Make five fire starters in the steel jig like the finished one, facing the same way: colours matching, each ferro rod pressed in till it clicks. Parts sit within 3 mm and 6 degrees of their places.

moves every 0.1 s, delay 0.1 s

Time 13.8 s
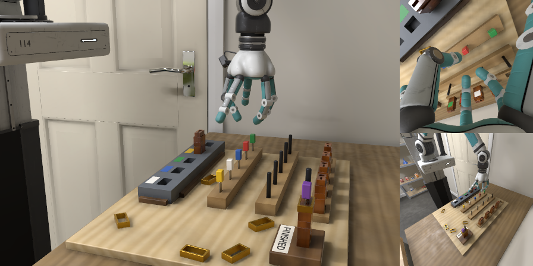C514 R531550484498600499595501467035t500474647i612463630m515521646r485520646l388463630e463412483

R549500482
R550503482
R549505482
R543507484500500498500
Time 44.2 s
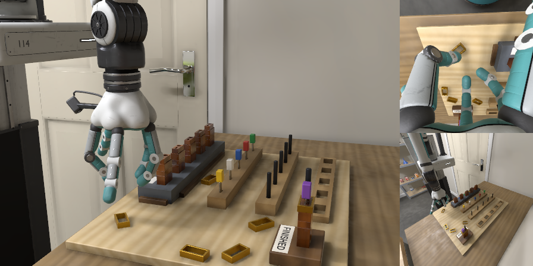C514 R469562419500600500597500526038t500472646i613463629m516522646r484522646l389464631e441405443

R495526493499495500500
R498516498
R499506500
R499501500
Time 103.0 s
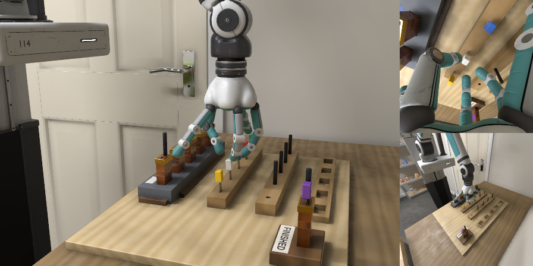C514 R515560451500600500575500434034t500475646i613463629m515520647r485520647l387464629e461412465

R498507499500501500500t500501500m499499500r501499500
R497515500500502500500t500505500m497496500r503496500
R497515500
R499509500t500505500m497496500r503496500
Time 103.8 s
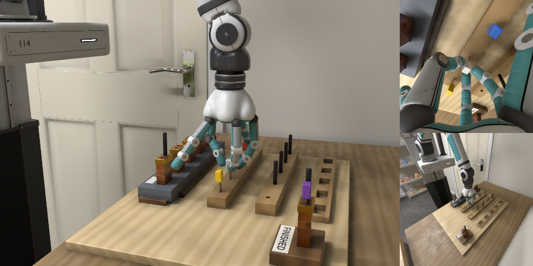C514 R515566451500600500574500433020t500483647i613463629m511515647r489515647l387464629e464416464

Rt500505500m497495500r504496500
R499497499t500505500m496495500r504495500
R498489499t500500499m499499499r504495499
R498479499t500504498i499500501m497496497r502497498l501500501
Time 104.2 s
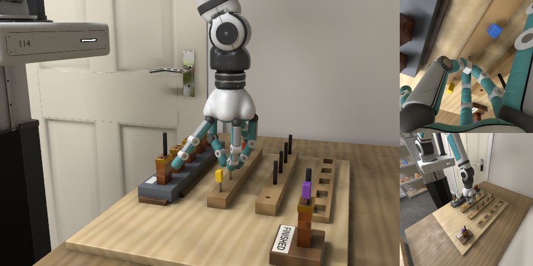C514 R515566451500600500574500433011t500487647i613463629m509511648r492511648l387464629e464416464

R498466499t500507495i497501503m495494495r503496495l504501504
R498457499i493502506m496495496r502497496l506502505
R496451499501500500500t500507496i492503507l506502505
R493450498t500507496m496494496r504496497l506502505
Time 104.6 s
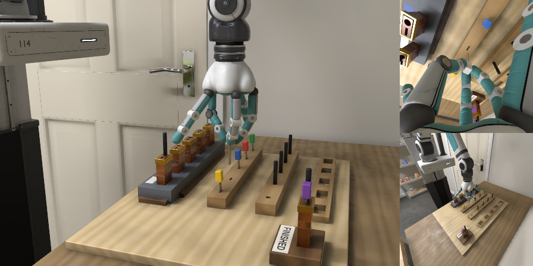C514 R514551451500600500574500433009t500488646i609464633m508511647r492510646l392465633e457408466

R489450497t500508496i494502505m496493496r504495497l506502505
R484451495501500501500i494502505m495492496l506502505
R477454493i494502504r504495497l506502504
R470460491501500500500i497501502l503501502
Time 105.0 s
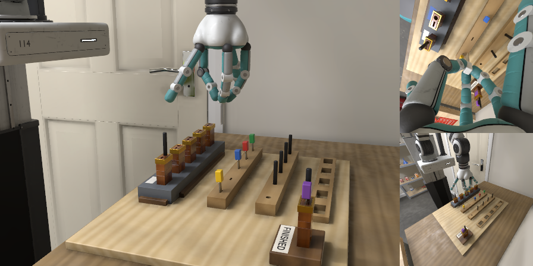C514 R510532450500600501574500433009t500489646i603467638m508511647r493510646l397467638e442396469

R462470490501500500500i498501501l502501501
R456482488501500501500i497501502l503501502
R456501487501500501500
R460518488501500501500t500509495i497501502m496492495l504501502
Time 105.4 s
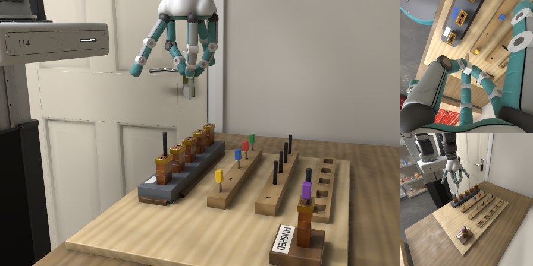C514 R493519445500600502574502433008t500488646i598468641m508511647r493509646l402468641e425388471

R471534492501500501500
R482543495
R491542497l503501501
R495536499500500500500
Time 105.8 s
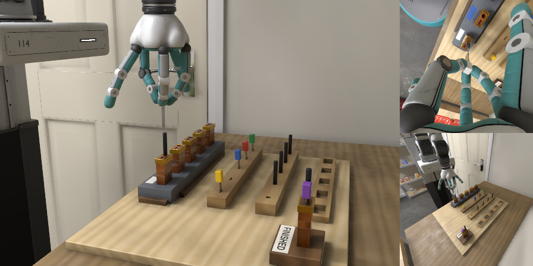C514 R482534442499600504574503433008t500489646i596469643m508510647r493509646l406469643e427389467

R498527499r504496497l504501502
R498519499
R499509500
hold
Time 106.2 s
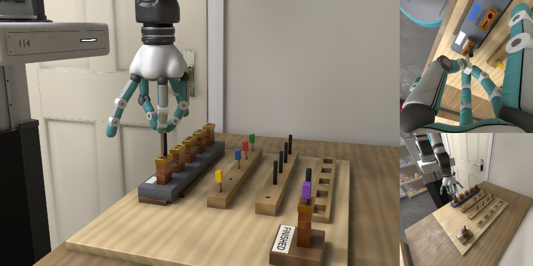C514 R482545442499600504574503433008t500489646i596469643m508511647r493509646l409470644e436394462

hold
hold
R498500499500500499500
R497501500500501498500
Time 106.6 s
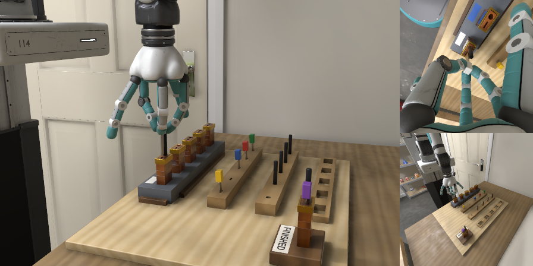C514 R482545442499600504574503433008t500489646i596469643m508511647r493509646l410471645e437394462

R497504500
R498506500
hold
Rm495491495l501501500
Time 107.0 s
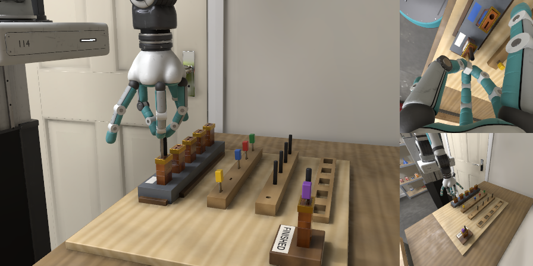C514 R481548442501600504573502432008t500489646i596469643m508511647r493509646l410471645e438395461

hold
hold
hold
R499508500
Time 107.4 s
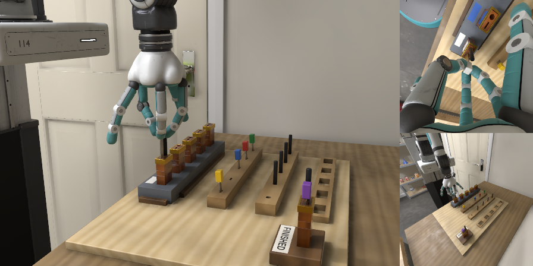C514 R481548442501600504573502432008t500489646i596469643m508510647r493509646l411471645e438395461

R498516500
R499517499m495491494r504497498
R499513499
R498507500
